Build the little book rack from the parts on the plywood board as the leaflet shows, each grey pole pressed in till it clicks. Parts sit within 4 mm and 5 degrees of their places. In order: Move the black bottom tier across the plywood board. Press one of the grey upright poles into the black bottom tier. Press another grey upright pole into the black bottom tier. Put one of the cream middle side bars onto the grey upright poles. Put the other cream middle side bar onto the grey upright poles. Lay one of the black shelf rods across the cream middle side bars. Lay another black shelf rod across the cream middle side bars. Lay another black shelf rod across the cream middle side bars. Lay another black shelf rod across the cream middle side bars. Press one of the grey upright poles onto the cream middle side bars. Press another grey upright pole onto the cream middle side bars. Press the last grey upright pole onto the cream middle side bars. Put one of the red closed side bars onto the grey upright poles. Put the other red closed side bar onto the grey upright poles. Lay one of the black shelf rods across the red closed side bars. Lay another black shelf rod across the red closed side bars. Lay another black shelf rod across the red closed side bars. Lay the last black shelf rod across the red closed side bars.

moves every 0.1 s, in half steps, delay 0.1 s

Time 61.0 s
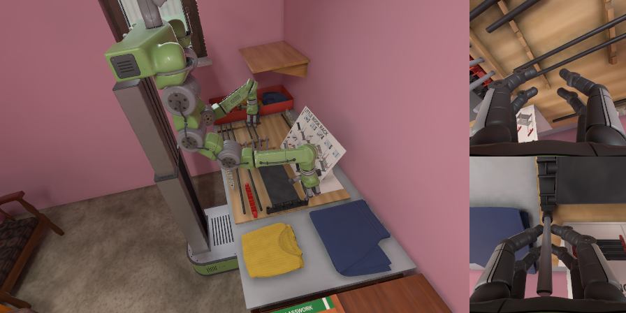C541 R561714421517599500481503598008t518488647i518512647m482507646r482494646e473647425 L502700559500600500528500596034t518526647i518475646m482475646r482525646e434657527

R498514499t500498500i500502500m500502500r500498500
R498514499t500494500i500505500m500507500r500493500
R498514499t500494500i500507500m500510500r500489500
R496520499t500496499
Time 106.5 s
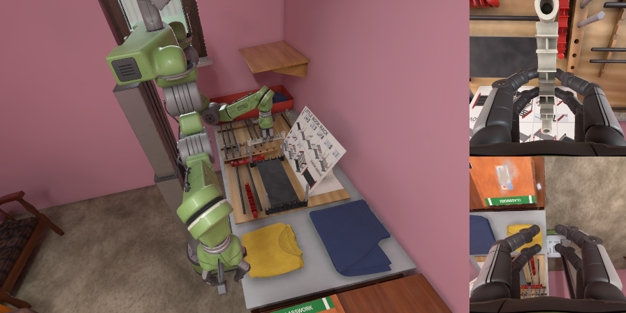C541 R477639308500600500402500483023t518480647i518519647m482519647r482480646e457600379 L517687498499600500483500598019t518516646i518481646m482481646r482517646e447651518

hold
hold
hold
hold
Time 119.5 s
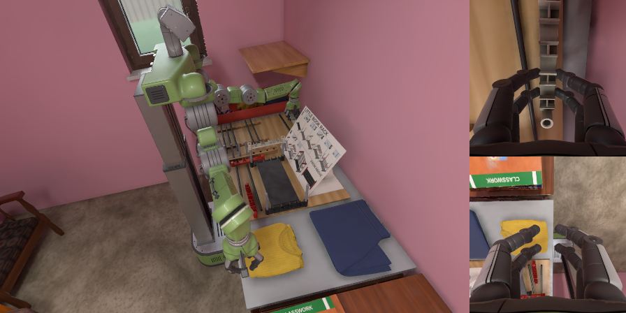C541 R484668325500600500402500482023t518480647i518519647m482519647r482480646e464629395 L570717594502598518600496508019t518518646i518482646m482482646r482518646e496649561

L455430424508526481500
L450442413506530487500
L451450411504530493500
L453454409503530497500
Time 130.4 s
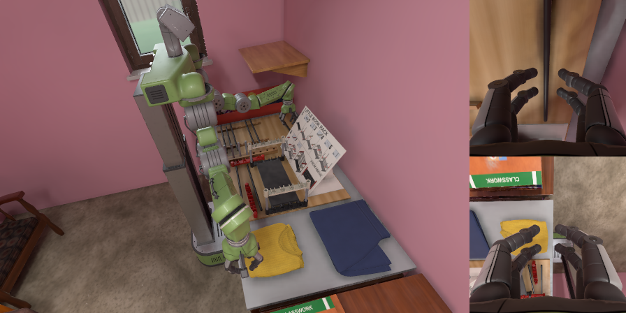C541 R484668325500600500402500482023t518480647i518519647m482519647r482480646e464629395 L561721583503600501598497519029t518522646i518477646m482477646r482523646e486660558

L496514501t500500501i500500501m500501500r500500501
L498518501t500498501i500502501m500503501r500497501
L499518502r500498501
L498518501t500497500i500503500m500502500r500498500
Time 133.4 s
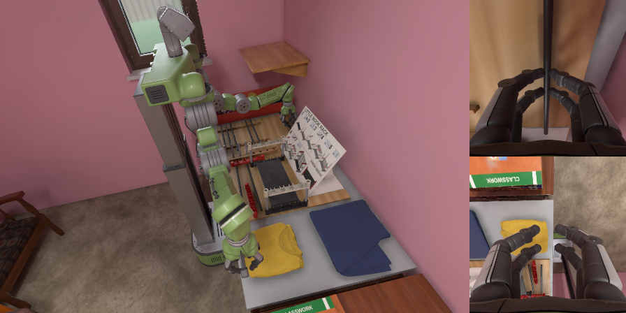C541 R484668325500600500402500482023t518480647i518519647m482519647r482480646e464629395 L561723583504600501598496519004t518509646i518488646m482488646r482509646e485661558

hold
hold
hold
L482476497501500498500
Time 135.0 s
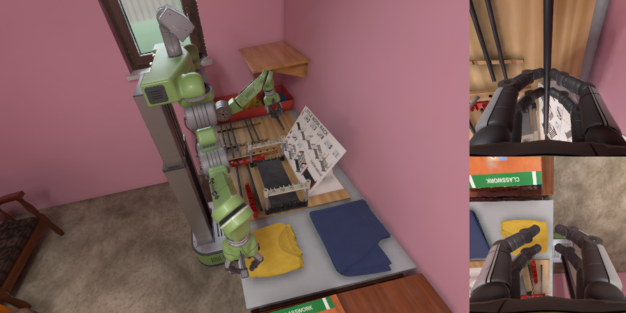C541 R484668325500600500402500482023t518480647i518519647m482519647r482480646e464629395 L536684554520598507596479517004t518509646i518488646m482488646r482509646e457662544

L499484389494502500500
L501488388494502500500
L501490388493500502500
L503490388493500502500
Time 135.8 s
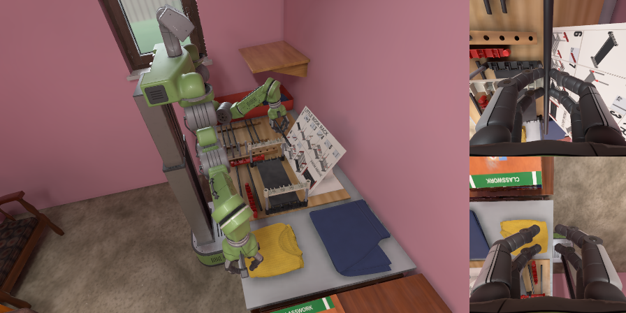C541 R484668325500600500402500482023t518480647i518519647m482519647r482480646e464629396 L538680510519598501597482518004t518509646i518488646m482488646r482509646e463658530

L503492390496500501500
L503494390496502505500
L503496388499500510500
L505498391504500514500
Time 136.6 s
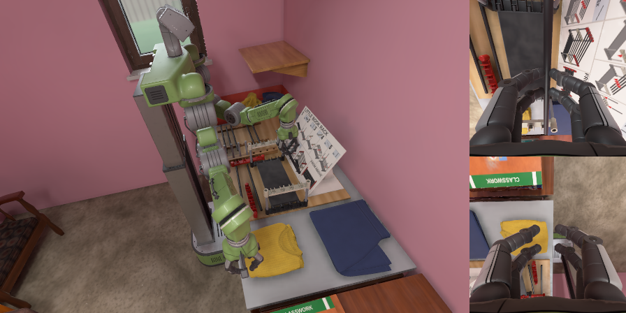C541 R484668325500600500402500482023t518480647i518519647m482519647r482480646e464629396 L540680464505600503598494517004t518509646i518488646m482488646r482509646e479646505

L497524474
L498518493498500499500
hold
hold
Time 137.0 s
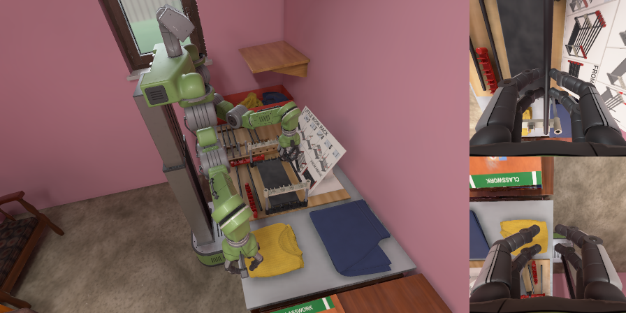C541 R484668325500600500402500482023t518480647i518519647m482519647r482480646e463629396 L540685456503600505598496517004t518509646i518488646m482488646r482509646e482647499

hold
L499504504
L500510506
L499514504
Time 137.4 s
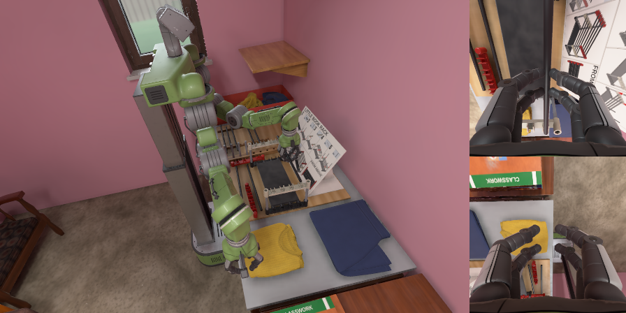C541 R484668325500600500402500482023t518480647i518519647m482519647r482480646e464629396 L540685456503600505598496517004t518509646i518488646m482488646r482509646e482648500

L498514501e499502496
L499508498e500498494
L499504496e502498492
L499504498498500499500e502504499
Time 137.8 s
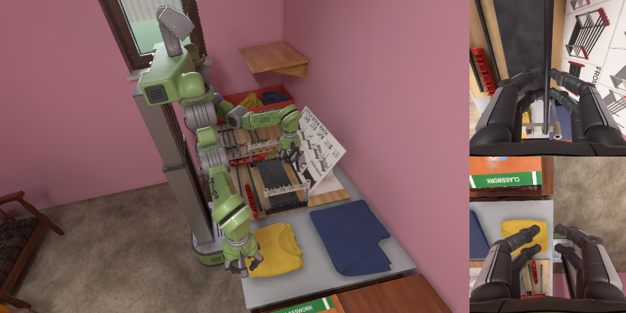C541 R484668325500600500402500482023t518480647i518519647m482519647r482480646e464629396 L541688456503600505598496517004t518509646i518488646m482488646r482509646e482649500

L498506501496500499500e498506501
L497510503494500498500
L496510505494500498500
L496508505t500484492i500526486
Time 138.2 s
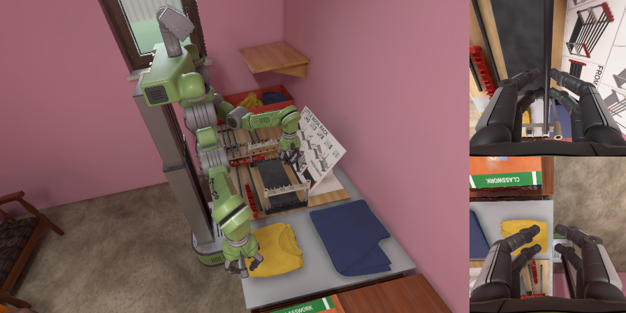C541 R484668325500600500402500482023t518480647i518519647m482519647r482480646e464629396 L541690455504600502598496517004t518509646i518488646m482488646r482509646e481650500

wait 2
Lt500487494i500520490m500520491r500482491
Lt500496498i500507497m500507497r500494497
L498498501t500501500i500499500m500499500r500501500
L499494504t500501500i500499500m500499500r500501500
L498476506t500501500i500499500m500498500r500501500
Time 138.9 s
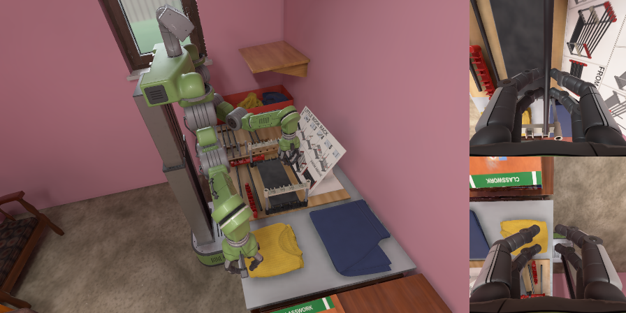C541 R484668325500600500402500482023t518480647i518519647m482519647r482480646e464629396 L541690456504600501598496517007t518510646i518487646m482487646r482510646e481651501

L497458516t500502500i500498500m500498500r500502500
L500452544499500502500t500505500i500496500m500496500r500505500
L501460575499500504500t500505500i500497500m500497500r500505500
L503470599t500504500r500504500
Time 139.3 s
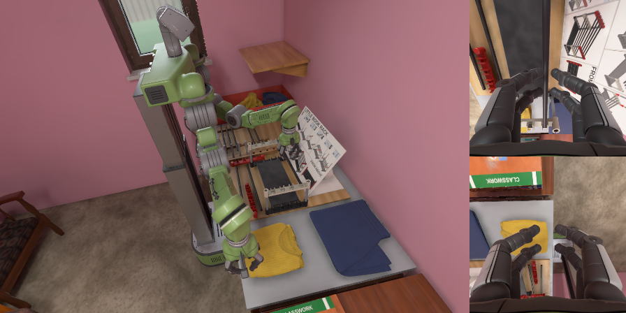C541 R484668325500600500402500482023t518480647i518519647m482519647r482480646e464629396 L541684459503600501598496517012t518513647i518485646m482485646r482513646e481648503

L505478610499500502500
L506482614
L505482612501500504500r500501500
L504484601
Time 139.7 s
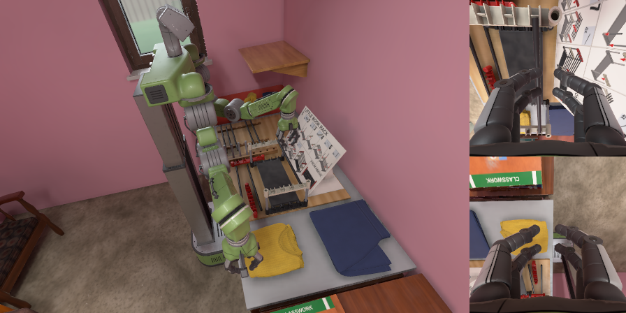C541 R484668325500600500402500482023t518480647i518519647m482519647r482480646e464629396 L542679481502600499598498517017t518517647i518483646m482483646r482516646e478645515

L503486588
L502490571
L501492552
L500494527
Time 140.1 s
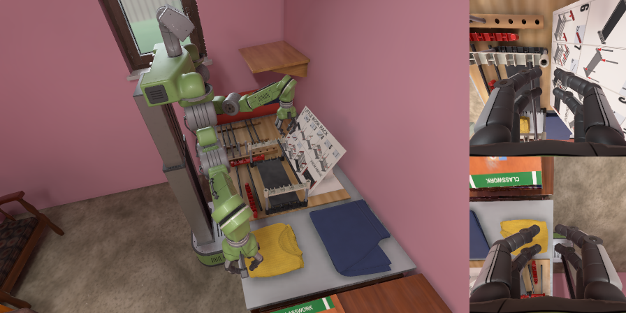C541 R484668325500600500402500482023t518480647i518519647m482519647r482480646e464629396 L543676499501600500598499517017t518517647i518483646m482483646r482517646e476642524

L499496510
hold
L498500501
hold
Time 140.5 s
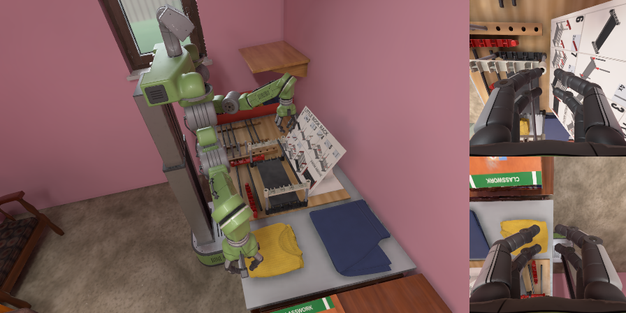C541 R484668325500600500402500482023t518480647i518519647m482519647r482480646e464629396 L544675502500600500598500517017t518517647i518483646m482483646r482517646e475641526

R497490503e501492498 L498492501e500488500
R497476503e501478498 L498476501e500474500
R498460501e501464498 L498460501e502460499
R498450501e501452498 L495450503e502452499
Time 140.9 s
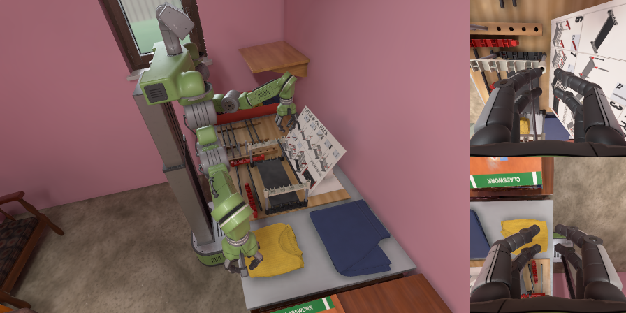C541 R484666325500600500402500482023t518480647i518519647m482519647r482480646e464627396 L544673502500600500598500517017t518517647i518483646m482483646r482517646e475638526

R498440501e501444496 L498440501e502444499
R497440503e501444498 L498442501e502442499
R497444503e501448498 L498446501e502446499
R498450501e501454498 L497452503e502452499
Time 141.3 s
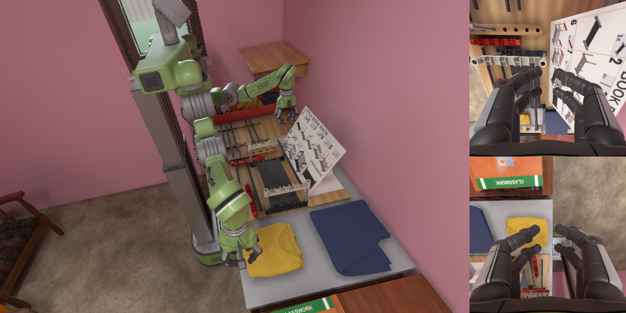C541 R484656325500600500402500482023t518480647i518519647m482519647r482480646e464616396 L544663502500600500598500517017t518517647i518483646m482483646r482517646e475627526

R498454501e501456496 L497454503e502456499
R498456501e501458498 L498458501e502458499
R497458503e501458498 L498458501e502458499
R498460501e501462498 L498460501e502462499
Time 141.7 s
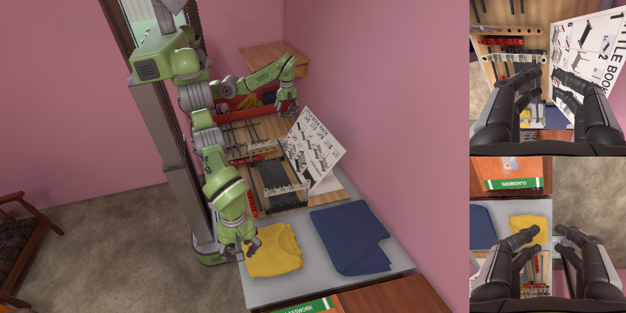C541 R484645325500600500402500482023t518480647i518519647m482519647r482480646e464606395 L544652502500600500598500517017t518517647i518483646m482483646r482517646e475618526

R498470501e502468501 L497470503e500470500
R498484501e502482501 L497486503e500484500
R497494503e501496498 Le502496499
Re502502499 L498498501e502500499
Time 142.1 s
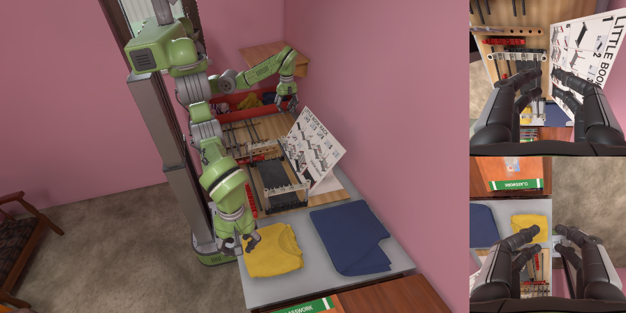C541 R484639325500600500402500482023t518480647i518519647m482519647r482480646e464600396 L544646502500600500598500518017t518517647i518483646m482483646r482517646e475611526

hold
Re502498499 Le500496500
hold
hold
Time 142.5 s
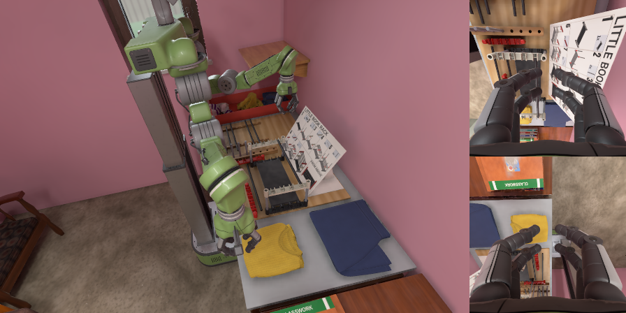C541 R484639325500600500402500482023t518480647i518519647m482519647r482480646e464600396 L544646502500600500598500517017t518517647i518483646m482483646r482517646e475611526

B500501500
B494503500
B483509500
B470515500
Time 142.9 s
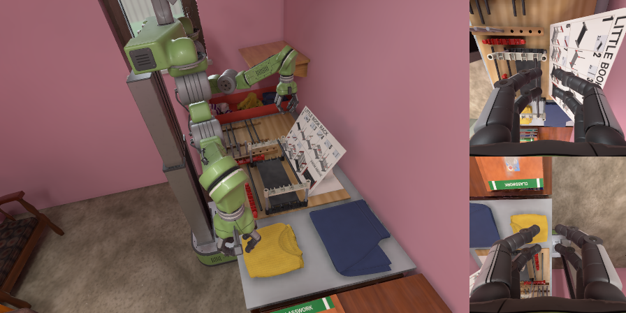C541 R484639325500600500402500482023t518480647i518519647m482519647r482480646e463600396 L544646502500600500598500517017t518517647i518483646m482483646r482517646e474611526

B459521500
B450525499
B444528499
B443529499
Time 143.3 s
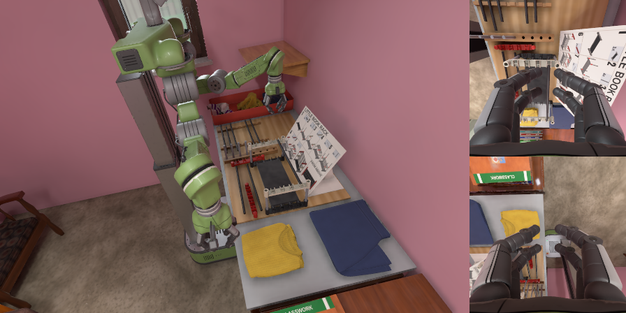C541 R471639329499600500402499482023t518480647i518519647m482519647r482480646e445600401 L530647506500600500598500517018t518517647i518483646m482483646r482517646e457611531

B447527499
B454524499
L511504499499500502500 B464519499
L509504498 B475513500
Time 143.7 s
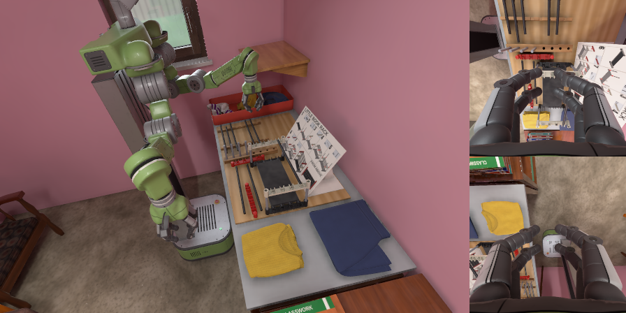C541 R440638337500600500402500482023t518480647i518519647m482519647r482480646e422600408 L501646514501600500599499517018t518517647i518483646m482483646r482517646e434611538

B488505500
hold
hold
hold
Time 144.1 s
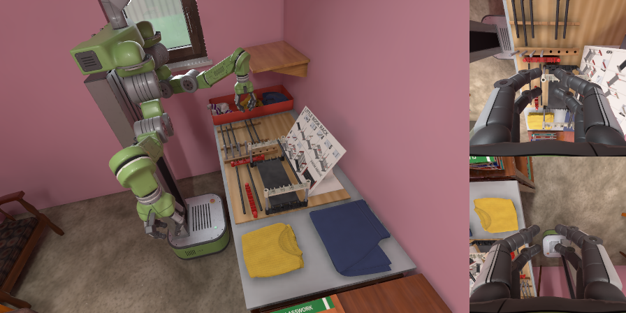C541 R433638339500600500402500482023t518480647i518519647m482519647r482480646e415600410 L494646516500600500599500517018t518517647i518483646m482483646r482517646e427611540

hold
hold
hold
hold
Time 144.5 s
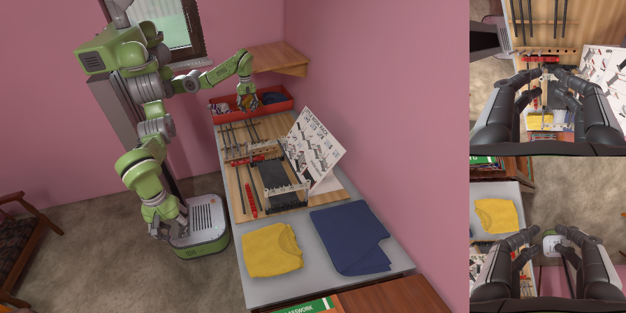C541 R435639339499600500402499482023t518480647i518519647m482519647r482480646e415600410 L496647516500600500599500517018t518517647i518483646m482483646r482517646e427611540

hold
hold
hold
R512510518t500505500i500495500m500495500r500504501 L501504527
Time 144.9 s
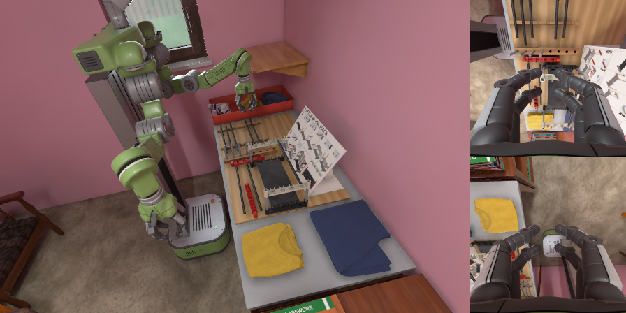C541 R434639339500600500402500482023t518480647i518519647m482519647r482480646e415600410 L495646516500600500599500517018t518517647i518483646m482483646r482517646e427611540

R526522539 L499506556e493500523
R544536558r500505500 L500512585e486500534
R558544567t500505498i500493498m500494498r500506498e510524524 L502516602e491508539
R567554571t500501500i500499500m500499500r500502500 L501520613
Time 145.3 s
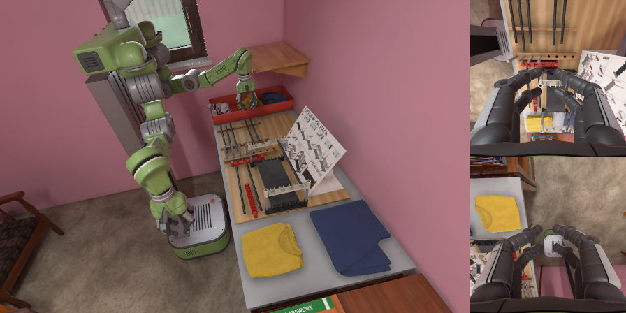C541 R440643345500600499402500482014t518485647i518515647m482515647r482484647e416604415 L496648525500600500599500517018t518517647i518483646m482483646r482517646e425611544

R569556572t500499500 L499518612
R571560572 L493520612
R567558571t500499500 L486516613
R566558575i500501500 L480516615
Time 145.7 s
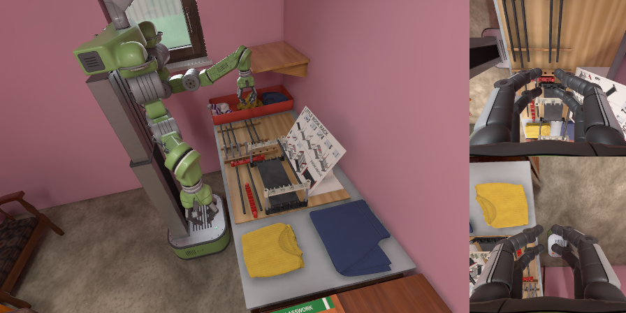C541 R453654358499600499402499482012t518486647i518513647m482514647r482486647e419613425 L496652546500600499599500517018t518517647i518483646m482483646r482517646e422614553

R561556578 L474514613
R557556583e504524522 L470516612e484520535
R552556586501500498500e502506523 L466514611e486522534
R547556590 L462514610
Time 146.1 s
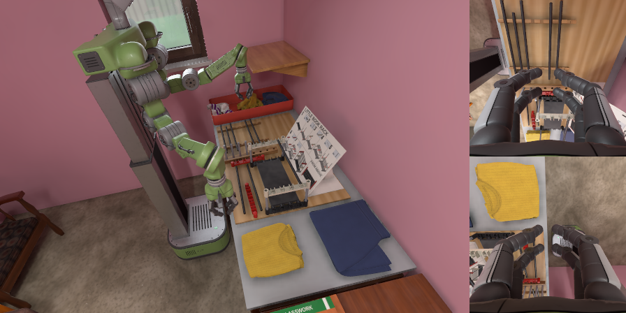C541 R469668376499600500402499482013t518485647i518514647m482514647r482486647e421621434 L491656572500600499599500517018t518517647i518483646m482483646r482517646e418617561

R540558593 L458512611
R534558593501500496500 L455512608
R531556594 L451510605502498501500
R529556596e490520522 L450510602e487512532
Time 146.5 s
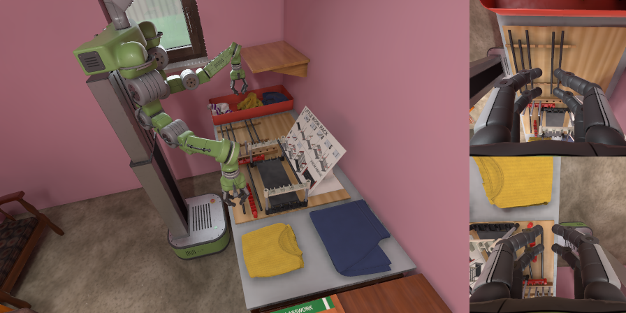C541 R478680395500600500402500482013t518485647i518514647m482514647r482486647e418626443 L483659595500600499599500517018t518517647i518483646m482483646r482517646e415619568

R526556597 L447508604
R524556598 L446508603
R521554600501500496500 L444508601
R519554601 L449508591
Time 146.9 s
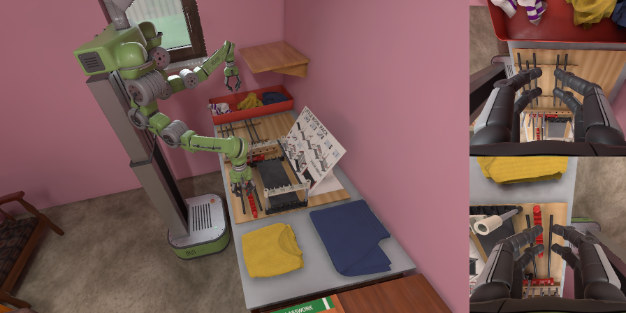C541 R484692415500600500402500482013t518485647i518514647m482514647r482486647e415632450 L472661617500600499598500518018t518517647i518483646m482483646r482517646e412620575

R515554600 L457508579
R515554600 L466504561
R515556600501500496500 L475502545
R513554599 L486500521
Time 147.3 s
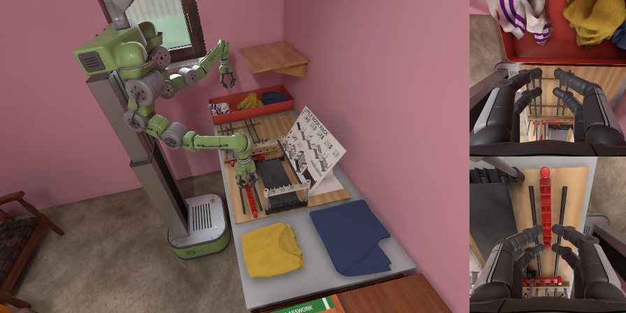C541 R488703436501600500402501482013t518485647i518514647m482514647r482486647e412638455 L463662634500600499598500518018t518517647i518483646m482483646r482517646e410620581

R512554597 L494498507
R510548588
R509542577503498497500
R508532560
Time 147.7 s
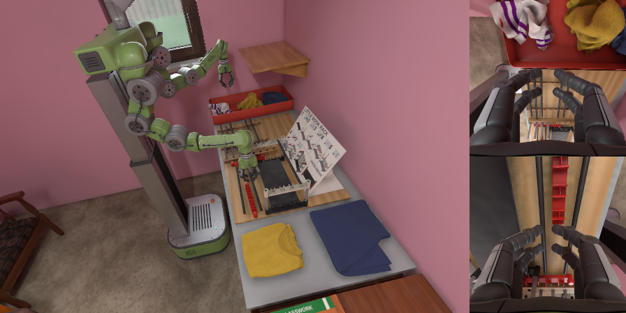C541 R490713455502600499402502482013t518485647i518514647m482514647r482486647e412642457 L461663637500600500598501518018t518517647i518483646m482483646r482517646e410620583

R504522543502500499500
R502510523
hold
hold
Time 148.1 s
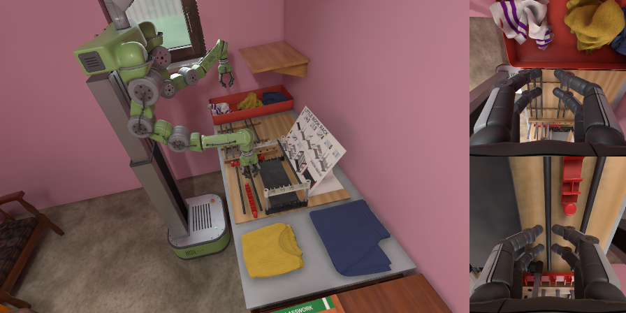C541 R492720466503600500402503482013t518485647i518514647m482514647r482486647e414645459 L461663637499600500598501518018t518517647i518483646m482483646r482517646e410620583

hold
R499500498
L499498498
L499498496
L498498493
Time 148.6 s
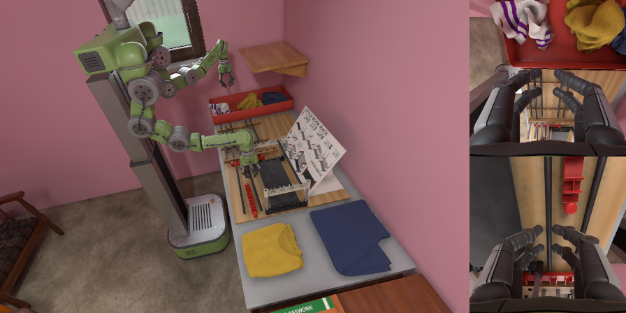C541 R492720467503600501402503482013t518485647i518514647m482514647r482486647e414645459 L461663637499600500598501518018t518517647i518483646m482483646r482517646e410620583

hold
L499498498501500498500
hold
Re504488501
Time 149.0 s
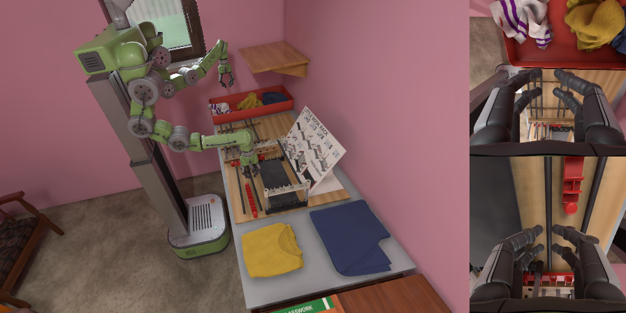C541 R492720467503600501402503482013t518485647i518514647m482514647r482486647e414645459 L461663636500600500598500518018t518517647i518483646m482483646r482517646e410620582

R499510498
R499524496
R497538495
R499538496501500498500
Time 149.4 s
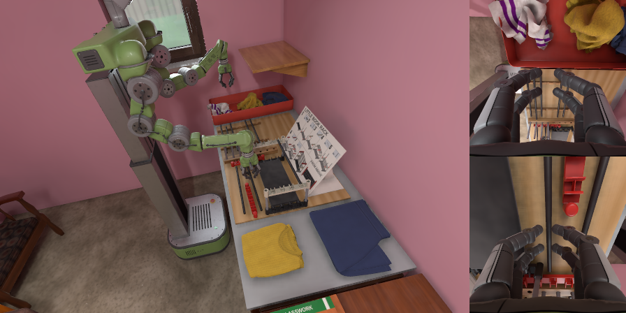C541 R492723467503600501402503482013t518485647i518514647m482514647r482486647e415644459 L461663636500600500598500518018t518517647i518483646m482483646r482517646e410620582

R497534497
R498526499
R498514499
hold
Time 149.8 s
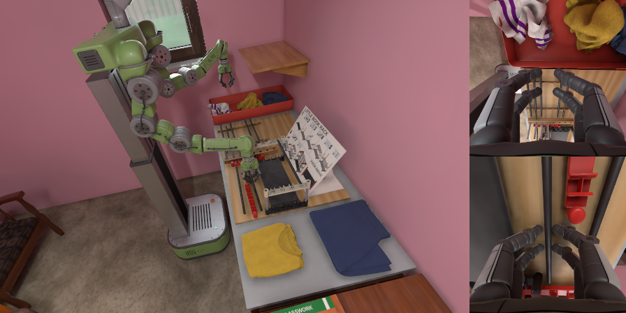C541 R492729466504600501402504482013t518485647i518515647m482514647r482486647e416646459 L462663636500600500598500518018t518517647i518483646m482483646r482517646e410619582

L501498498
Rr500500499
Rt500502500i500499500m500499500r500503499
Rt500505500i500496501m500496501r500506500
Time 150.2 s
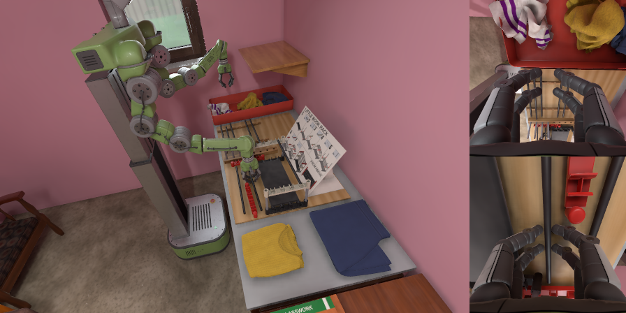C541 R492729466504600501402504482013t518485647i518514646m482514646r482486647e416646459 L461662636500600500598500518018t518517647i518483646m482483646r482517646e410619582

Ri500496501m500496501r500505500
Rt500505500m500499501r500499500
Rt500502499i500497499m500497499r500504498
Rt500509495i500487494m500487494r500515493
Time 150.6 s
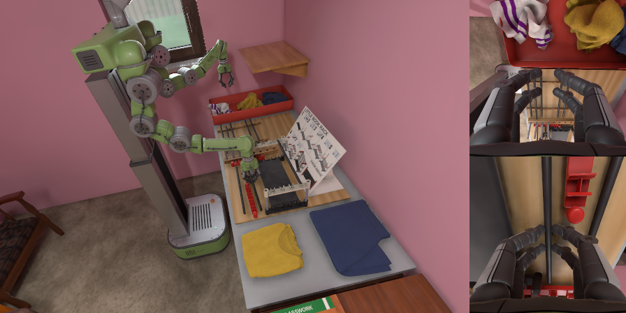C541 R492729466504600501402504482009t518489647i518513647m482513647r482488647e416646459 L461662636500600500598500518018t518517647i518483646m482483646r482517646e410619582

Rt500515492i500477489m500478489r500523489
Rt500517491i500474486m500473486r500525487
Ri500474487m500474487
R500496500
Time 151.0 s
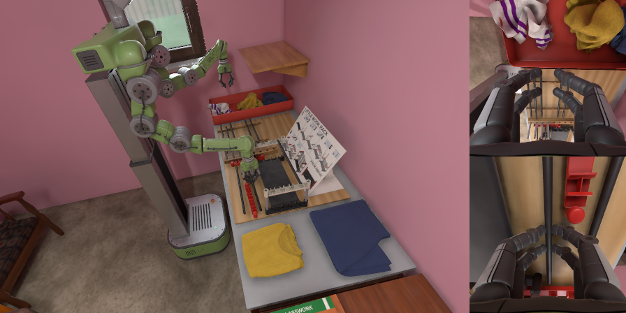C541 R492729466503600501402503482005t518491645i518512645m482512645r482491646e416646459 L461662636500600500598500518018t518517647i518483646m482483646r482517646e410619582

R500480500i500476488m500475488
R501464498i500476488
R497456497
R496468499
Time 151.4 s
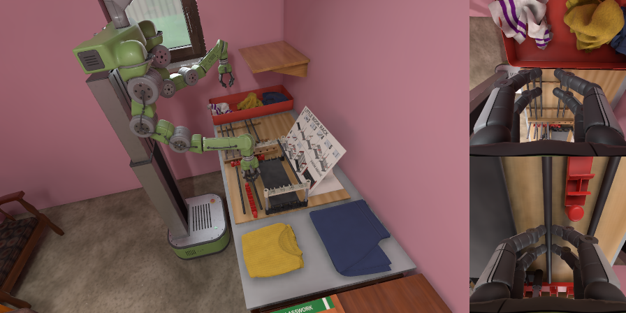C541 R492727466504600501402504482005t518491645i518512645m482512646r482491646e415645459 L462663636500600500598500518018t518517647i518483646m482483646r482517646e410619582

R496486499
hold
hold
hold
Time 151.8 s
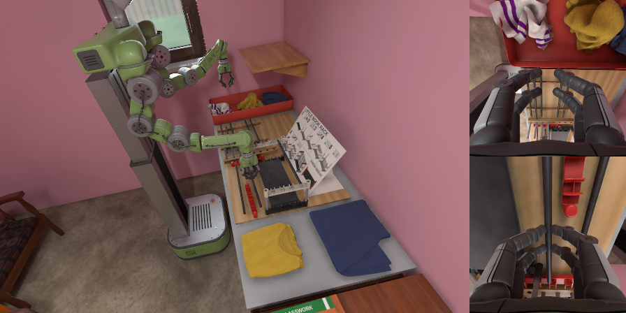C541 R491722466504600501402504482005t518491645i518512645m482512646r482491646e414644459 L461662636500600500598500518018t518517647i518483646m482483646r482517646e410619582

hold
hold
R499498496
hold
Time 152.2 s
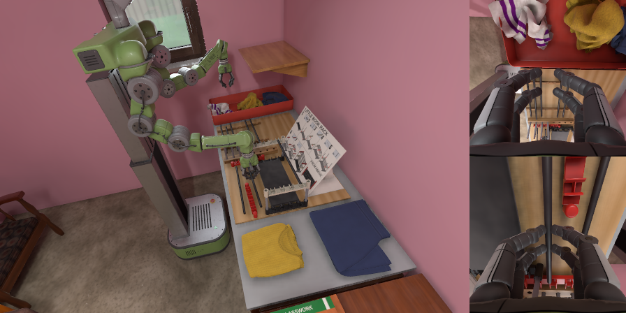C541 R492722466504600501402504482005t518491645i518512645m482512646r482491646e414644459 L462663636500600500598500518018t518517647i518483646m482483646r482517646e410619582

R499500498
hold
hold
R500472500
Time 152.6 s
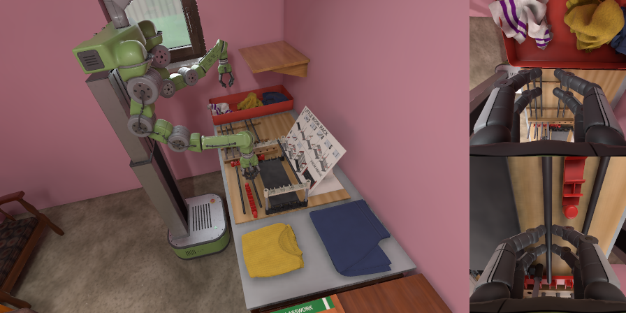C541 R492722466504600501402504482005t518491645i518512645m482512646r482491646e414644459 L461662636500600500598500518018t518517647i518483646m482483646r482517646e410619582

R499444498
R499422498
R497410497
R500398500
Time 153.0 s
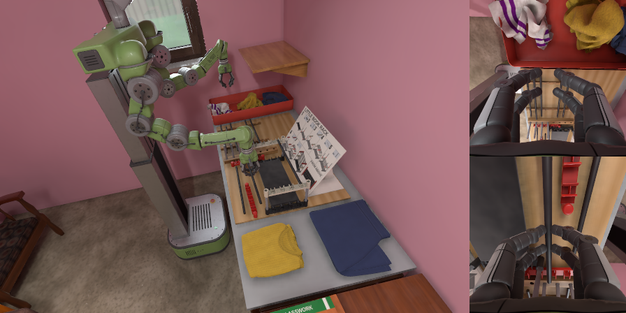C541 R492713466504600501402504482005t518491645i518512645m482512646r482491646e413641458 L462663636500600500598500518018t518517647i518483646m482483646r482517646e410619582

R500396500
R502396499
R509398498
R525412499
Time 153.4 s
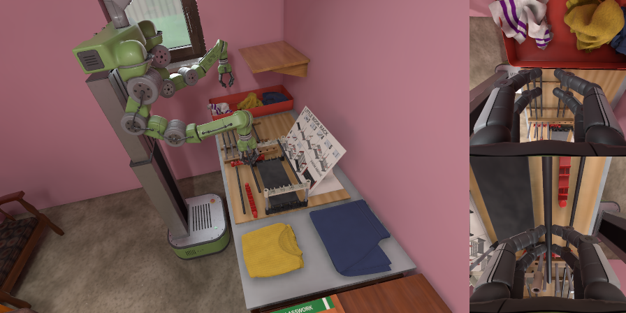C541 R492691466504600501402505482005t518491645i518512645m482512646r482491646e413635458 L461662636500600500598500518018t518517647i518483646m482483646r482517646e410619582

R548432501498500501500e559476504 Le500498500
R572462502m500475487
R591488501496500499500
R599504501496502499500
